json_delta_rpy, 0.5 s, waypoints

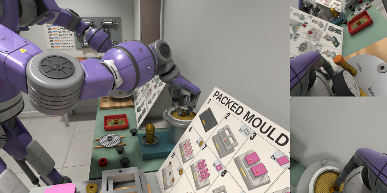R 606 -28 136, 0 -2 -100, 99 17 0, 4, tips 15 33 124, 16 59 125, 7 45 62, -10 44 56. L 364 417 56, 12 2 -99, -51 86 -4, 5, tips 16 -33 107, 19 -62 109, 6 -44 63, -13 -55 121. Base. Camera 474 -617 423, 0 93 -37, 100 0 0

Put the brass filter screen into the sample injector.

{"right": {"position": {"x": -0.9, "y": 0.4, "z": -16.8}, "grip": 0.00, "thumb": {"thumb_x": 2.0, "thumb_y": 15.3, "thumb_z": -4.8}, "index": {"index_x": 2.0, "index_y": -13.9, "index_z": -5.0}, "middle": {"middle_x": 0.0, "middle_y": 0.0, "middle_z": -0.1}, "ring": {"ring_x": 0.0, "ring_y": 0.1, "ring_z": 0.0}}, "left": {"position": {"x": -0.6, "y": -0.3, "z": 1.4}, "rotation": {"roll": -0.1, "pitch": 0.2, "yaw": 0.0}, "grip": 0.00, "thumb": {"thumb_x": 4.3, "thumb_y": -23.5, "thumb_z": -15.3}, "index": {"index_x": 4.0, "index_y": 24.3, "index_z": -18.2}, "middle": {"middle_x": 0.0, "middle_y": 0.0, "middle_z": 0.3}, "ring": {"ring_x": -1.2, "ring_y": -7.4, "ring_z": 3.1}}, "base": {"forward": 0.1, "left": 0.1, "turn_left": 0.0}}
